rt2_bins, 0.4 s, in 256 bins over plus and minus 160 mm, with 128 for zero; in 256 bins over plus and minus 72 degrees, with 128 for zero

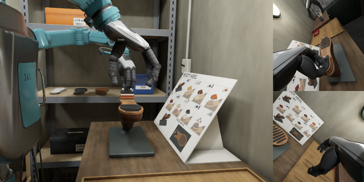R 414 -230 267, 0 0 -100, 100 -10 0, 69, tips 15 5 124, 21 89 126, 4 89 125. L 470 131 206, 0 1 -100, -36 93 1, 21, tips 15 -28 124, 24 -64 125, 6 -63 125. Base. Camera 308 -702 314, 24 96 -15, 97 -24 2

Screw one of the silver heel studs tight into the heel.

0 128 128 128 128 128 128 71 128 128 128 128 128 128 128 128 128 127 129 127 128 128 184 203 128 128 128 128 128 128 128 129 128 128 128 128
